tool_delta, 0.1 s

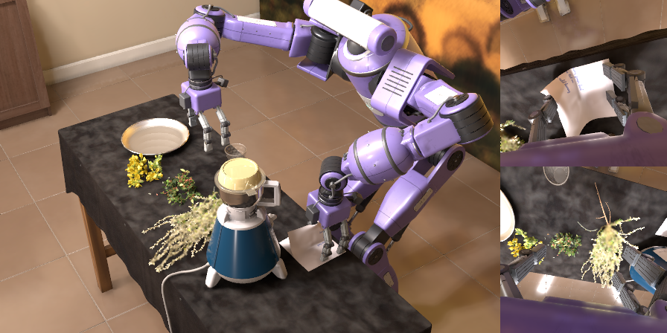R -158 1040 1625, 0 100 0, 53 0 -85, 128. L 161 1233 1387, -7 99 12, 51 14 -85, 86. Camera 1256, -2 58 82, 100 3 0

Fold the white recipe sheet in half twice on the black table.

R499500500500500500500 L500509498514500500492
